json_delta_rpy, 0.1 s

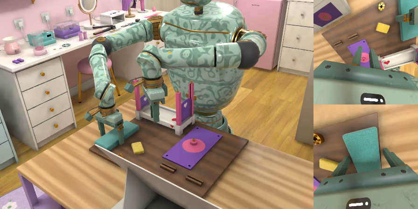R 584 -100 796, 0 0 -100, 1 -100 0, 98. L 565 121 960, 1 1 -100, -59 -80 -1, 22. Base. Camera 1234 686 1501, -67 -56 -49, -61 79 -5

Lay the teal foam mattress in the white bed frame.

{"right": {"rotation": {"roll": -0.1, "pitch": 0.0, "yaw": -0.5}, "grip": 0.52}}
